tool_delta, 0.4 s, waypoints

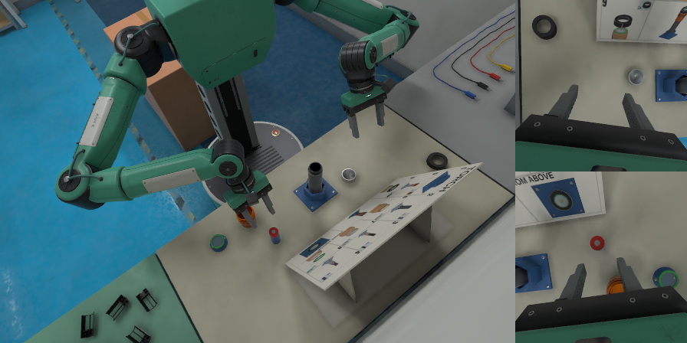R -107 777 354, 24 92 -30, -80 1 -60, 51. L 208 747 598, 18 91 -38, -91 0 -42, 73. Base. Camera 868, -13 84 53, 99 15 0

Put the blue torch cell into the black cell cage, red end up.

R531499539500500500497 L500500500 B500500500
